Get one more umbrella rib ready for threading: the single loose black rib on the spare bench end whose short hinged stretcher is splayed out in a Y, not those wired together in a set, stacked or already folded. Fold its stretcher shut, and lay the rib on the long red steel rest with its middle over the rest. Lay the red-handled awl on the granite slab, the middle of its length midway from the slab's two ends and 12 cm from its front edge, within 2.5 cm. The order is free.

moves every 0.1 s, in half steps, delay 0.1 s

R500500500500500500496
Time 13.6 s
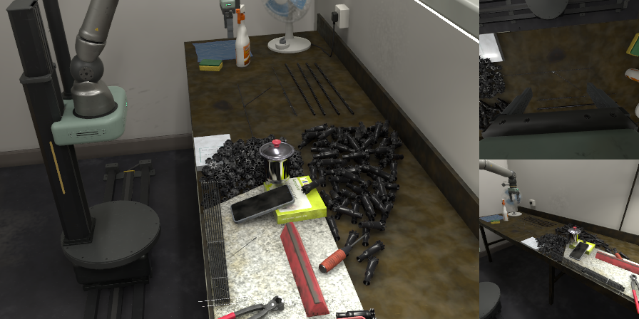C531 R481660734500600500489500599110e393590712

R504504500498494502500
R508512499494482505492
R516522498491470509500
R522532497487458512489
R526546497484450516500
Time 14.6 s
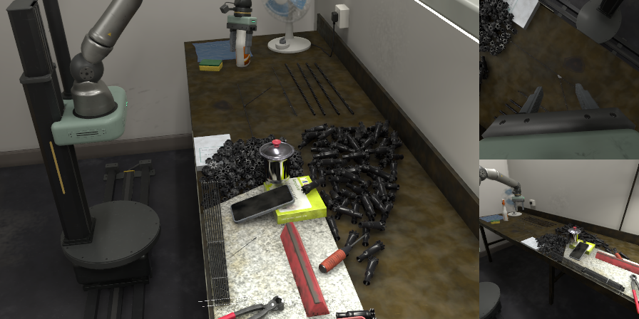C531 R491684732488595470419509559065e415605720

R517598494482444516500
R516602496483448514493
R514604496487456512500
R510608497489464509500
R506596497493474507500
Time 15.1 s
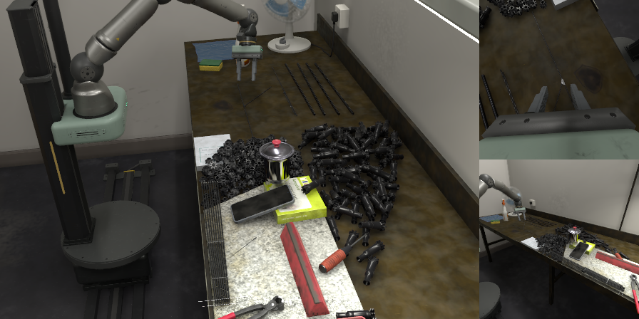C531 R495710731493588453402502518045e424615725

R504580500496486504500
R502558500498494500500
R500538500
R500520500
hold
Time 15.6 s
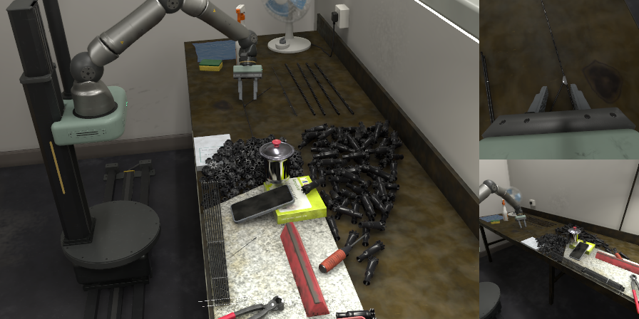C531 R495728731496586450400500508045e430625729

R500500500
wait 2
R498502502
R496506504
R497508506
R497508508
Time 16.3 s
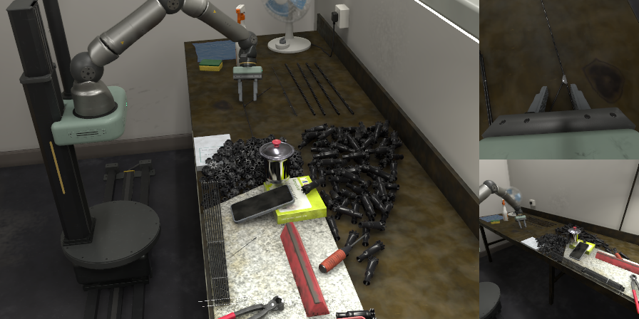C531 R495728731496586450400500508045e430625729

R497508508502502502495
R496508504
R498510500500500500500
R498512502
R500500500
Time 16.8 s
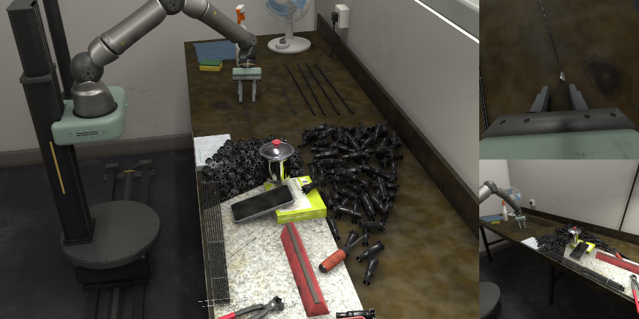C531 R494730733496587450400500509040e431627730

hold
hold
hold
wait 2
R502500514
R503502528
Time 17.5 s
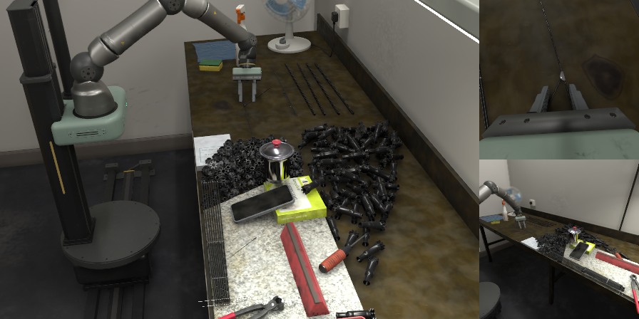C531 R494730733495587450400500509040e431626730

R502502536
R501502542
R499502544
R499504540
R498504534
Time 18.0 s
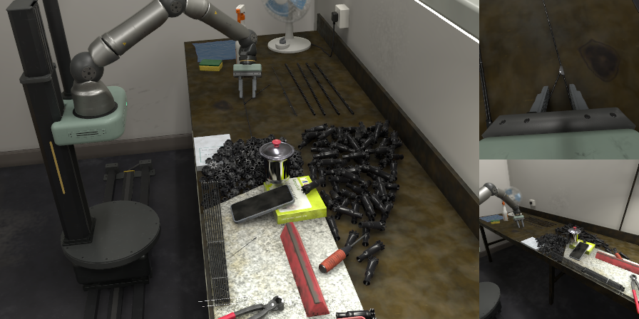C531 R495730743495586450400500509040e431630735

R497504529502500500485
R498506516
R499506508502500500467
hold
hold
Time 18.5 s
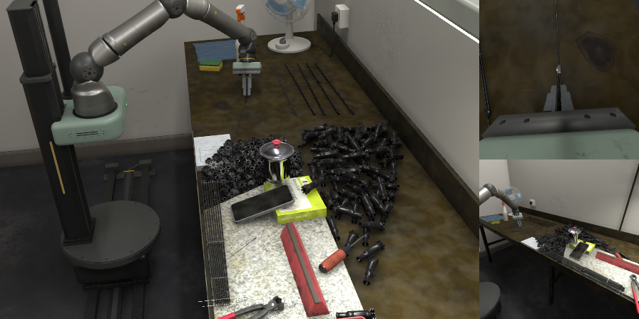C531 R494730747495586450400500510007e431632738

hold
R500504500
R500496500
R500486500
R500468500
R500462500
R502474500
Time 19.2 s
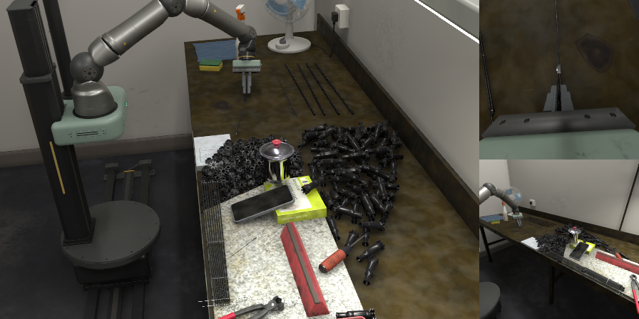C531 R494727748495587450400500509007e430630737

hold
R500500500
hold
R500498500
R500486498
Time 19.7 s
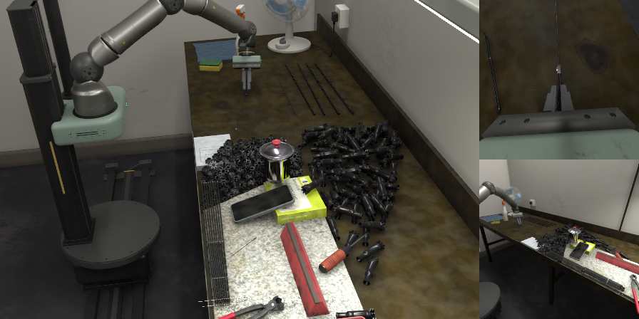C531 R494723748495587450400500509007e429628736

R500472496
R501452490
R504438481
R506426463
R510422445500498502500
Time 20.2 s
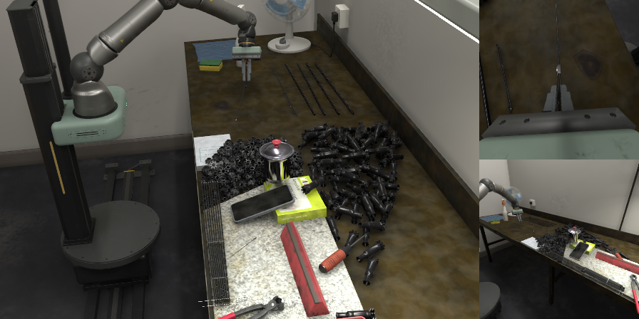C531 R495711744495587450400500509007e427623734

R510424432
R511432424500498500500
R513440418
R514446414498496500500
R514454412
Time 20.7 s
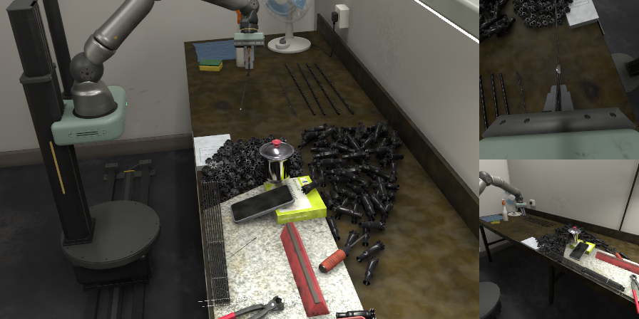C531 R498692724496587451400500507007e421611723

R514456410500498500500
R516460408500498500500
R516462408
R515466406500498500500
R515468404500496498500
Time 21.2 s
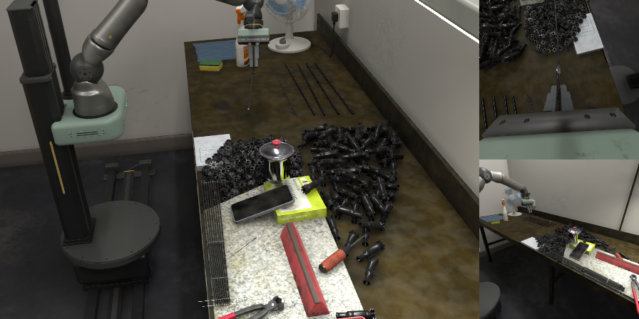C531 R502680698497587450400499505007e418606712

R515472406
R514476412498498500500
R512482426
R510486445500498500500
R505492471
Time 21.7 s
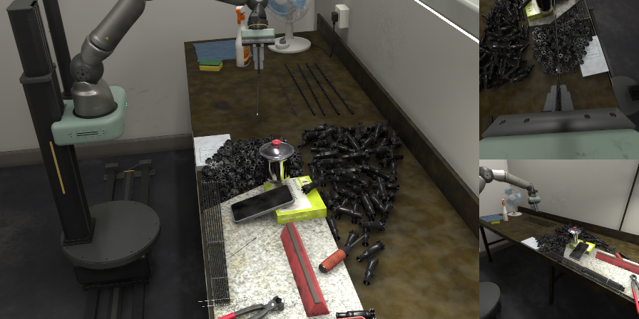C531 R506673673498587450400500502007e418606701

R501498492
hold
hold
hold
B500497500
B500491500
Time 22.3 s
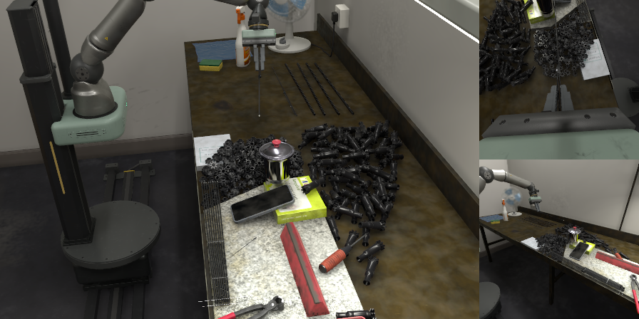C531 R506673672499587450400500502007e418606701

B500484500
B500478500
B500472501
B500466501
B500460501
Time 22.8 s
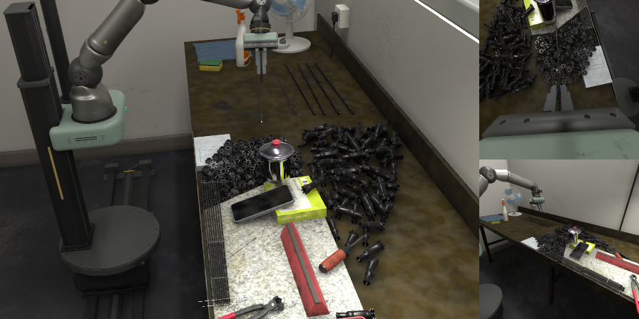C531 R508673661499587450400500502007e419606691

B500455501
B500450501
B500446500
B499443500
B499439501
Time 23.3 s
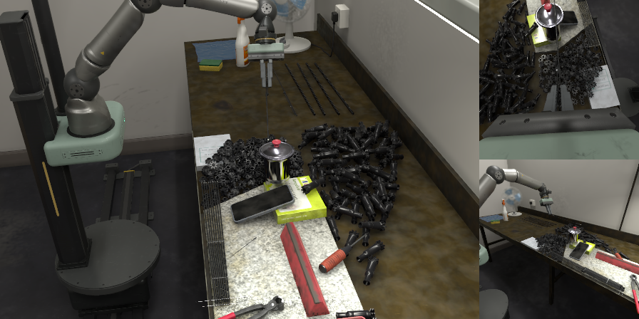C531 R511673634499587450400500502007e422606665

B500436502
B500433501
B500432501
B499430501
B499430501
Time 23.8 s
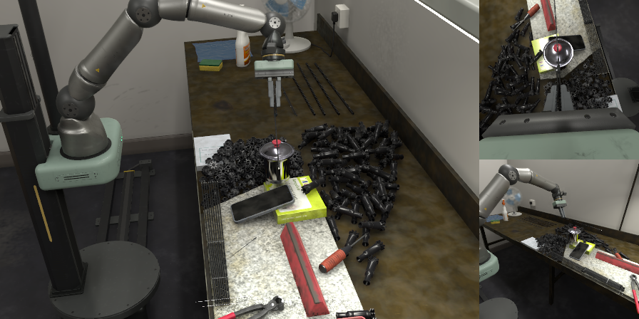C531 R515673598499587450400500501007e426606629

B500430501
B499430501
B499431501
B499433501
B499435502
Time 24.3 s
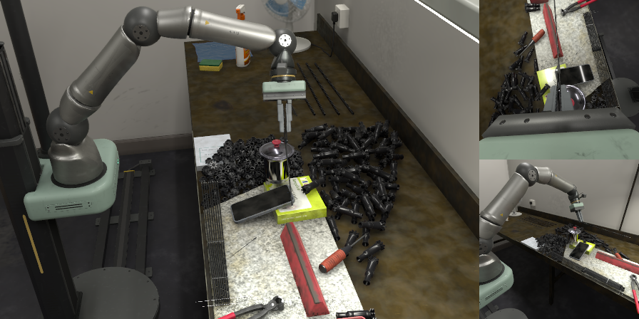C531 R520673560499587450400500501007e431606591

B500437501
B499441501
B498445501
B499449501
B500453501
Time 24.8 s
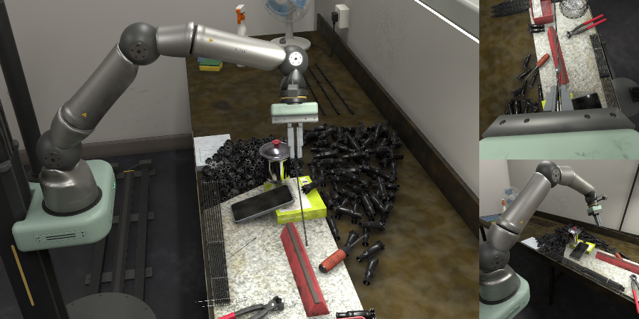C531 R524673527500587450400500500007e435606557

B499458501
B499464500
B500470500
B499476500
B499482501
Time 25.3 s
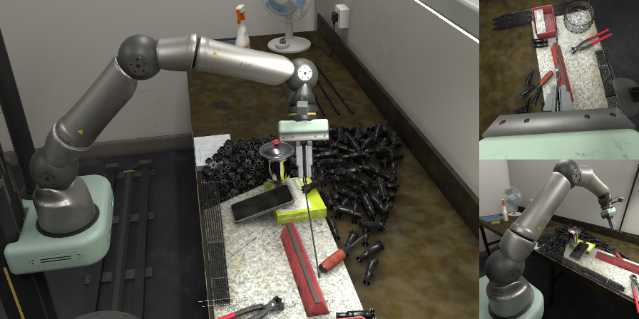C531 R526673507500587450400500500007e437606535

B500488501
B500494500
hold
hold
hold
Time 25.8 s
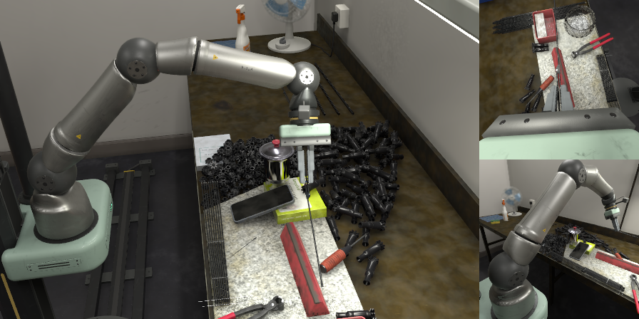C531 R527673502500587450400500500007e438606529

hold
R500516496
R497532490500502500500
R496550486
R496564484500502500500
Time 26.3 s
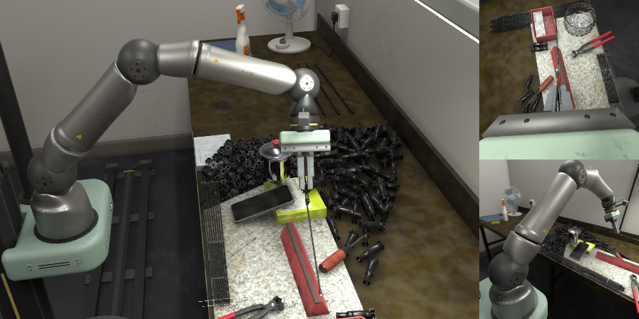C531 R526680501499587450400500501007e439607528

R496576484500504500500
R496584486500504500500
R497586490
R497584492
R500570496500500498500
